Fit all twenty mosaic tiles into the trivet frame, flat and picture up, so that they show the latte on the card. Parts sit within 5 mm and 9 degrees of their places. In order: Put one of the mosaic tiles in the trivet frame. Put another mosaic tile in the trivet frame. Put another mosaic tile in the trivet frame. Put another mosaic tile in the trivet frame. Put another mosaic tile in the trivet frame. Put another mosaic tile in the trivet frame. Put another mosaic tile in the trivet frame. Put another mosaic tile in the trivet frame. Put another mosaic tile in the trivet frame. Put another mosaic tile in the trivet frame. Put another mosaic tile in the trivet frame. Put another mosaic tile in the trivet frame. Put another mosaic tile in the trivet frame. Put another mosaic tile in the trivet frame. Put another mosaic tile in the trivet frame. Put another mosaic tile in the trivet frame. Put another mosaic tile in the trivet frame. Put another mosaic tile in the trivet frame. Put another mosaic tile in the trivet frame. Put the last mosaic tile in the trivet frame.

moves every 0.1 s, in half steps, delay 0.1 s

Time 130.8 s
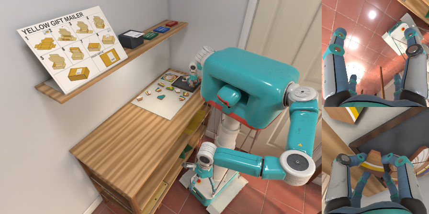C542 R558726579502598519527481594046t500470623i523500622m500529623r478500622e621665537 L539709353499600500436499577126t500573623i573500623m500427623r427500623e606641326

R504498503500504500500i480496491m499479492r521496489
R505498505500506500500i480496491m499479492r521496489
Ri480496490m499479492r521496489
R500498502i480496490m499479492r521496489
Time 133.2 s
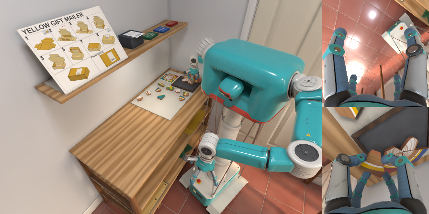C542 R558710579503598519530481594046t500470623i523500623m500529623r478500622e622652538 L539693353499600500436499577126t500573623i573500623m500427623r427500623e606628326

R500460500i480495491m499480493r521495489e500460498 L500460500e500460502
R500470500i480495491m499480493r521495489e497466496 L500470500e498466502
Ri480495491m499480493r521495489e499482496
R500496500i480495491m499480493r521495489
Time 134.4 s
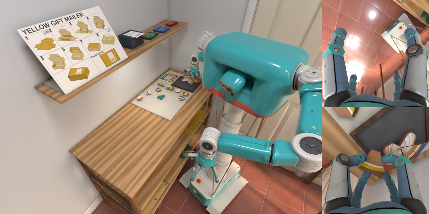C542 R560711581503598520536480591046t500471623i523500623m500530623r478500622e621643537 L539686353499600500436499577126t500573623i573500623m500427623r427500623e606619326

R529554538505536507500i480495491m499480493r521495489e493516493
R532548540505538509500i480495491m499480493r522495489e491520491
R531538538505538507500i480495491m499480493r522495489e491516495
R527530535505534507500i480495491m499480493r521495489e489520491
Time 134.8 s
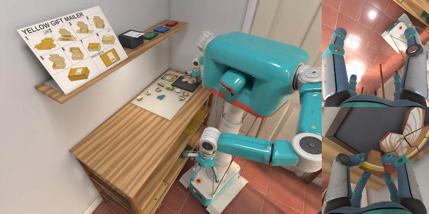C542 R566723590503597522560480577046t500471623i523500623m500530623r478500622e619647536 L539686353499600500436499577126t500573623i573500623m500427623r427500623e606619326

R520520528505526505500i480495491m499481493r521495489e490520489
R515512518503516504500i480495491m499481493r521495489
R507502509502508502500i480495491m499481493r522495489
Ri480494491m499481493r522495489
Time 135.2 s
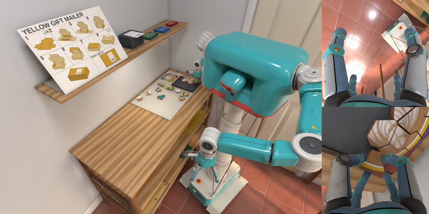C542 R570727595503597524573481566046t500471623i523500623m500530623r478500622e617650535 L539686353499600500436499577126t500573623i573500623m500427623r427500623e606619326

R500498500i480494491m499481493r521495489
Ri480494491m499481493r521495489
Ri480494491m499481493r522495489
R498500502499502496500i480494491m499481493r522495489
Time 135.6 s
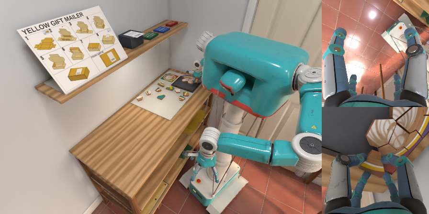C542 R570727595503597525573481565046t500471623i523500623m500530623r478500622e617650535 L539686353499600500436499577126t500573623i573500623m500427623r427500623e606619326

R496504503499502492500i480494491m499481493r522495489e484516504
R496508503i480494491m499481493r521494489e484520498
R498508500i480494491m499481493r521494489e489516493
R502508498i480494491m499481493r522494489e491512493
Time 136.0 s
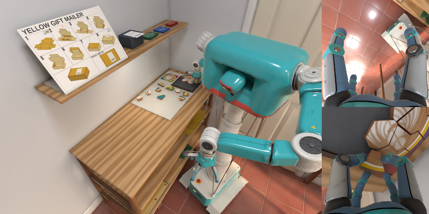C542 R569729596507597524573479565046t500471623i523500623m500530623r478500622e615653535 L539686353499600500436499577126t500573623i573500623m500427623r427500623e606619326

R502510500i480494491m499481493r522494489e491510495
R500510500i480494491m499481493r522494489
R500510500i480494491m499481493r522494489
R500508500498500500500i480494491m499481493r522494489
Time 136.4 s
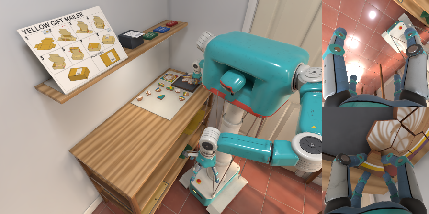C542 R570731596507597524573479564046t500471623i523500623m500530623r478500622e614655534 L539686353499600500436499577126t500573623i573500623m500427623r427500623e606619326

Ri480494491m499481493r522494489
Rt500511496i487497495m500488496r514497494
Rt500502499i498499499m500498499r503499499
R500498500t500499500i501500500m500501500r499500500
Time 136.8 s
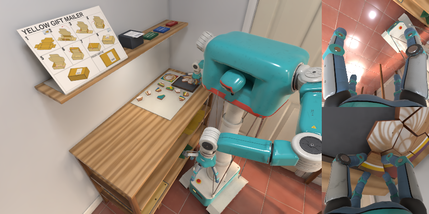C542 R570732596507597523573479565046t500470623i523500623m500530623r477500623e613655534 L539686353499600500436499577126t500573623i573500623m500427623r427500623e606619326

Rt500498500i502500500m500502500r498500500
Rt500497500i503500500m500503500r497500500
Rt500495500i508500500m500505500r492500500
Ri510500500m500504500r490500500
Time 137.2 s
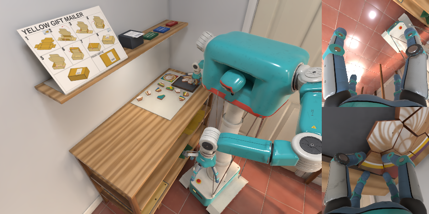C542 R570732596507597523573479565053t500467623i526500623m500533623r474500623e613655534 L539686353499600500436499577126t500573623i573500623m500427623r427500623e606619326

Rt500499500m500502500
hold
hold
hold
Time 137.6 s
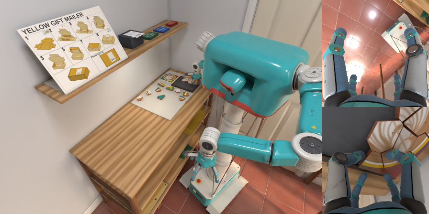C542 R570732595507597523573479565058t500464623i535500623m500536623r465500623e613655534 L539686353499600500436499577126t500573623i573500623m500427623r427500623e606619326

hold
R500492500
R500484500
R497476494500496500500
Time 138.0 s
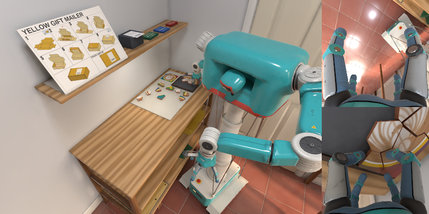C542 R569731595507597523573479565058t500465623i535500623m500536623r465500623e613655534 L539686353499600500436499577126t500573623i573500623m500427623r427500623e606619326

R490470485496492499500
R475472467492480497500
R461480449490468497500
R448488430485456496500e498504498
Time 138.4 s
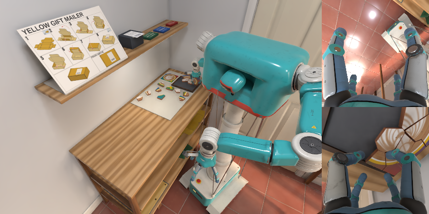C542 R565726590505598520566481573058t500465623i535500623m500536623r465500623e615653534 L539686353499600500436499577126t500573623i573500623m500427623r427500623e606619326

R439496419483450496500e489518493
R432504412482446498500e481522496
R434512412482446498500
R441520423484450500500
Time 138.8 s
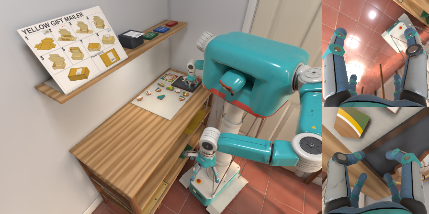C542 R552726572502599510533490594058t500465623i535500623m500536623r465500623e613656533 L539686353499600500436499577126t500573623i573500623m500427623r427500623e606619326

R449526434486456502500
R463522452490470503500
R478516471494482503500
R492508487
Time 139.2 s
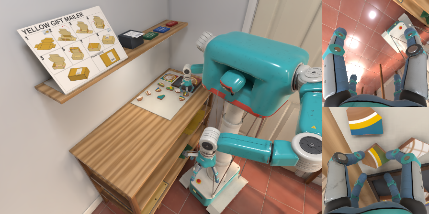C542 R542732559500600502506498600058t500465623i535500623m500536623r465500623e609659535 L539686353499600500436499577126t500573623i573500623m500427623r427500623e606619326

R498500498498498500500
hold
R500498502500500500500
R502500500
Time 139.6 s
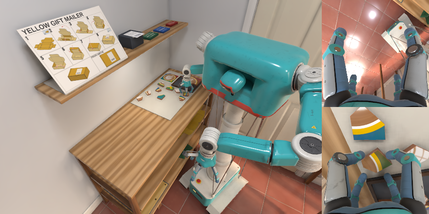C542 R542732558499600501504499600058t500465623i535500623m500536623r465500623e608660535 L539686353499600500436499577126t500573623i573500623m500427623r427500623e606619326

R502508502
R501516504
R500516502
R500512500t500503500i496500500m500496500r504500500
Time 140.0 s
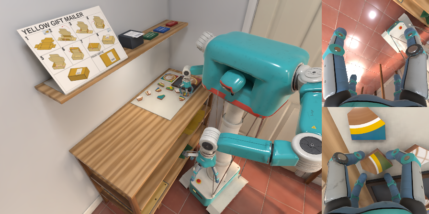C542 R542735559500600501504499600058t500465623i535500623m500536623r465500623e608660535 L539686353499600500436499577126t500573623i573500623m500427623r427500623e606619326

R500506500t500504500i495500500m500495500
Rt500504500i495500500m500495500r505500500
Rt500504500i495500500m500495500r504500500
Rt500504500i495500500m500495500r504500500
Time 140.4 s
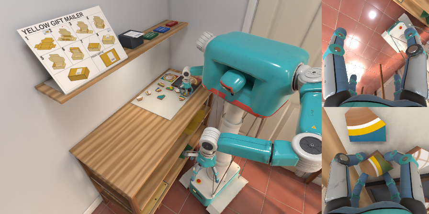C542 R542736559499600501504499600049t500469623i531500623m500531623r469500623e607661535 L539686353499600500436499577126t500573623i573500623m500427623r427500623e606619326

Rt500504500i500500499m500495500r499500500
Rt500502500i495500499m500495499r504500499
Rt500508497i486500495m500487495r514500495
Rt500514494i478500491m500479490r522500491
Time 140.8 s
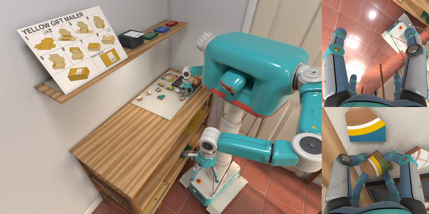C542 R542736559499600501504499600045t500471623i530500623m500529624r470500623e607661535 L539686353499600500436499577126t500573623i573500623m500427623r427500623e606619326

Rt500516494i476500490m500477490r524500491
Rt500515494r523500491
R502488500m500479491r522500491
R502476500
